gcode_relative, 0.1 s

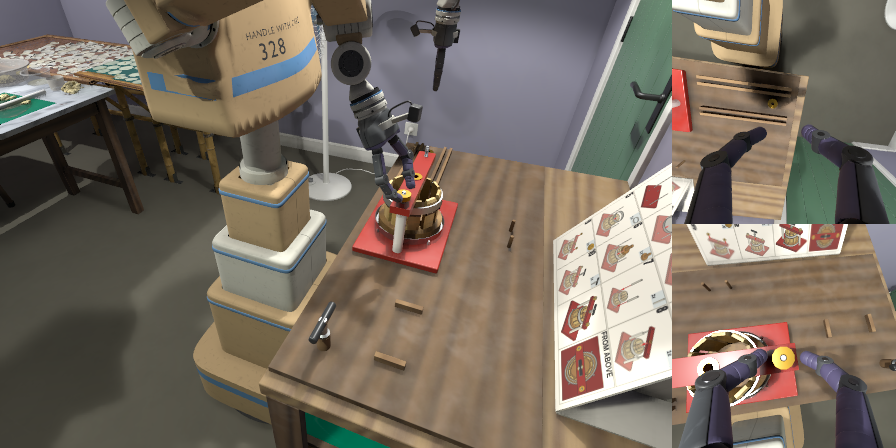R 411 -160 997, 49 -9 -87, -17 -99 0, 37, tips 0 -28 146, 0 26 146. L 366 335 1039, -2 -1 -100, -18 98 0, 40, tips 0 29 146, 0 -28 147. Base. Camera 537 -786 1394, -31 73 -61, 92 38 0

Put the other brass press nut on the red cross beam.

T1 G91 G1 X-1.7 Y-8.3 Z19.3 A0.8 B3.4 C2.0 S39.8
T2 G91 G1 X3.1 Y-4.7 Z-23.0 A-0.6 B1.9 C0.0 S40.1
